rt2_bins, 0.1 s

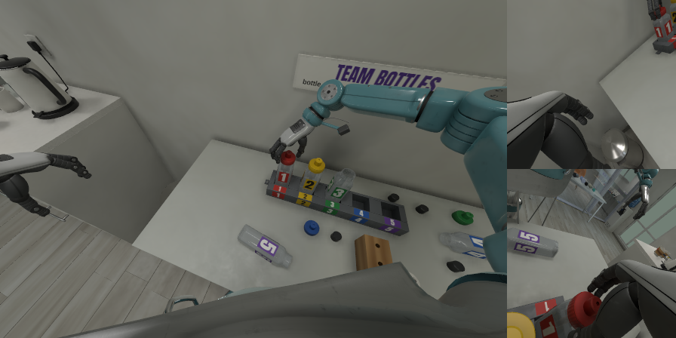R 494 -200 191, 0 0 -100, -12 99 0, 63, tips 15 7 125, 22 85 125, 4 86 125. L 397 373 293, 0 0 -100, -90 43 0, 85, tips 15 3 124, 21 -97 125, 4 -97 125. Base. Camera 127 -13 623, 61 -11 -78, -18 -98 0

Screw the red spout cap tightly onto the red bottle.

0 128 128 128 128 128 128 92 128 130 128 128 126 128 128 126 128 128 128 128 128 128 128 31 128 128 128 128 128 128 128 128 128 128 128 128
